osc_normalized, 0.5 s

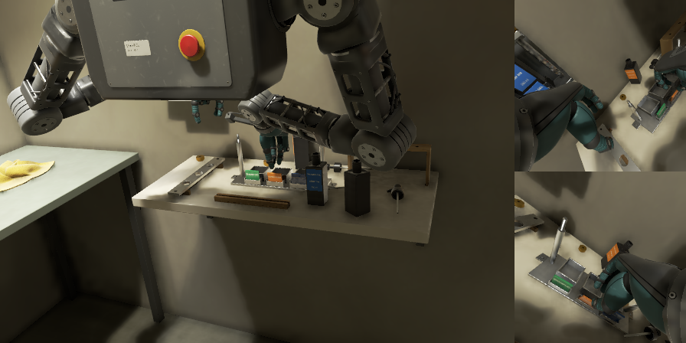R 393 31 81, -1 -1 -100, 100 0 -1, 18, tips 15 30 124, 24 64 126, 6 63 125, -10 40 66. L 415 240 208, 1 1 -100, -94 33 0, 62, tips 15 -9 125, 23 -86 125, 6 -86 125, -10 -40 66. Base. Camera -694 -448 545, 83 41 -38, 40 -91 -10

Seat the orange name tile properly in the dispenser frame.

[-0.017, -0.004, -0.126, 0.000, 0.000, 0.000, 0.62, 0.000, 0.000, 0.000, 0.000, 0.000, 0.000, 0.000, 0.000, 0.000, 0.000, 0.000, 0.000, 0.000, 0.000, 0.000, 0.000, 0.000, 0.000, -0.29, 0.000, 0.000, 0.000, 0.000, 0.000, 0.000, 0.000, 0.000, 0.000, 0.000, 0.000, 0.000, 0.000, 0.000, 0.000]
